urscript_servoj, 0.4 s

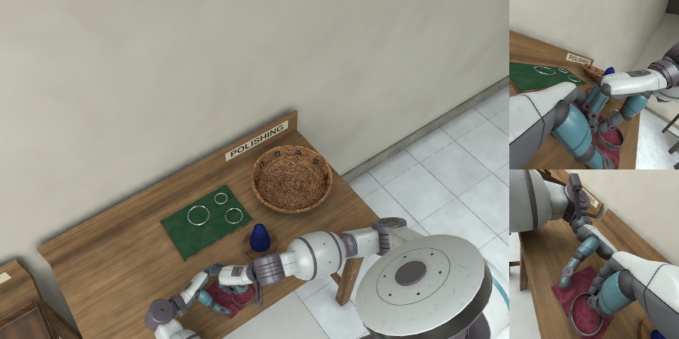R joints 56 22 -66 115 18 -77 43, 558 132 20, 3 2 -100, 85 53 4, 1, tips 21 48 152, 29 71 154, 5 66 154. L joints 31 22 -3 90 91 -90 -15, 568 147 20, -53 -66 -53, -73 67 -11, 119, tips 25 11 151, 30 -131 153, 7 -130 154. Torso joints 504. Base. Camera -5 421 1619, 46 -34 -82, -63 -78 -4
servoj([0.9799, 0.3880, -1.1554, 2.0146, 0.3086, -1.3488, 0.7457]) # right
rq_move(254) # right
set_thumb([0.021, 0.048, 0.152]) # right
set_index([0.029, 0.071, 0.154]) # right
set_middle([0.005, 0.066, 0.154]) # right
servoj([0.5356, 0.3826, -0.0555, 1.5730, 1.5867, -1.5660, -0.2605]) # left
rq_move(0) # left
set_thumb([0.025, 0.011, 0.151]) # left
set_index([0.030, -0.131, 0.153]) # left
set_middle([0.007, -0.130, 0.154]) # left
set_torso([0.504])
set_base([0.000, 0.000, 0.0000])

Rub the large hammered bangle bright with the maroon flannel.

servoj([0.9811, 0.3876, -1.1545, 2.0110, 0.3098, -1.3469, 0.7449]) # right
rq_move(195) # right
set_thumb([0.021, 0.032, 0.154]) # right
set_index([0.030, 0.076, 0.154]) # right
set_middle([0.006, 0.085, 0.154]) # right
servoj([0.5307, 0.3795, -0.0553, 1.5712, 1.5814, -1.5588, -0.2671]) # left
rq_move(28) # left
set_thumb([0.017, 0.008, 0.151]) # left
set_index([0.030, -0.130, 0.154]) # left
set_middle([0.002, -0.128, 0.154]) # left
set_base([0.000, 0.000, 0.0003])
